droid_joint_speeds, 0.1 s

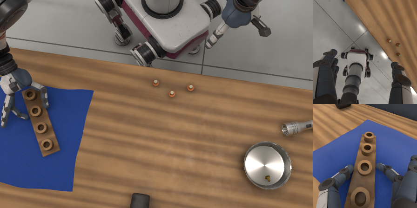R joints 134 65 -63 99 -76 72 100, 241 -695 864, 78 -12 -61, -7 -99 11, 55, tips 0 -37 145, 23 103 129, 0 35 147, -23 103 129. L joints 118 0 74 88 116 77 -9, 451 -90 1065, 0 0 -100, 0 -100 0, 126, tips 0 76 145, 23 -74 147, 0 -74 147, -23 -74 147. Torso joints 239. Camera 652 -510 1918, -17 14 -98, 60 80 1

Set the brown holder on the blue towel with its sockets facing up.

[0.00, 0.00, 0.00, 0.00, 0.00, 0.00, 0.00, 0.59, 0.000, 0.042, 0.000, 0.000, 0.000, 0.000, 0.000, -0.041, 0.000, 0.000, 0.000, 0.000, 0.00, 0.00, 0.00, 0.00, 0.00, 0.00, 0.00, 0.00, 0.000, 0.000, 0.000, 0.000, 0.000, 0.000, 0.000, 0.000, 0.000, 0.000, 0.000, 0.000, 0.000]
